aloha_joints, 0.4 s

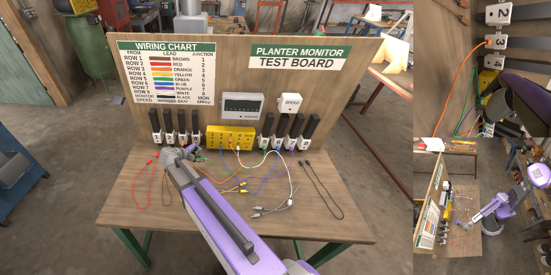R joints -22 80 109 -59 -73 25, 674 60 955, -13 -76 -64, 99 -13 -5, 0, tips 15 39 122, 16 62 122, 7 33 77, -8 28 68, -17 30 59. Torso joints 705. Base. Camera 38 156 1692, 73 -14 -67, -19 -98 0
[-0.380, 1.392, 0.109, -1.025, -1.270, 0.438, 0.00, 0.015, 0.039, 0.122, 0.016, 0.062, 0.122, 0.007, 0.033, 0.077, -0.008, 0.028, 0.068, -0.017, 0.030, 0.059, 0.705, 0.000, 0.000, 0.000]

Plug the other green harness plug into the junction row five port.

[-0.229, 1.376, 0.035, -0.852, -0.681, -0.068, 0.00, 0.021, 0.074, 0.100, 0.023, 0.028, 0.106, 0.007, 0.032, 0.072, -0.008, 0.028, 0.063, -0.016, 0.031, 0.057, 0.705, 0.000, 0.000, 0.000]
